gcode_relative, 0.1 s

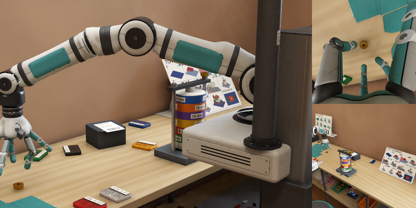R 659 399 85, 0 0 -100, 97 26 0, 65, tips 0 -41 146, 113 -37 129, 24 33 147, -24 33 146, -113 -37 129. Base. Camera -640 1217 646, 65 -72 -25, -75 -67 0

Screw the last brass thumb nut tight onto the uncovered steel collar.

G91 G1 X-0.4 Y-0.2 Z-2.5 A0.0 B0.0 C0.0 S64.2
M100 (thumb) 0.0 1.0 0.0
M100 (middle) -0.7 -1.1 0.0
M100 (ring) 0.6 -1.6 0.1
